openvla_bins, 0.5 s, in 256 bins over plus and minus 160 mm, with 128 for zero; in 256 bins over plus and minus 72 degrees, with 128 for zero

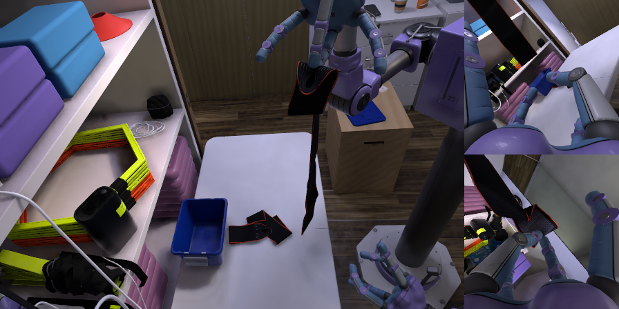R 165 -184 605, -33 93 -19, -35 -31 -89, 0, tips 0 -11 181, 116 0 177, -1 8 183, -116 0 177. L 374 318 904, -69 -54 48, 72 -55 41, 34, tips 0 27 179, 145 0 159, 0 -26 179, -145 0 159. Camera 1140, -15 -71 -69

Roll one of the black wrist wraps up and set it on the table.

128 128 128 128 128 128 0 128 128 128 128 128 128 128 128 128 128 128 128 128 128 128 128 128 128 45 128 128 128 128 128 128 128 128 128 128 128 128
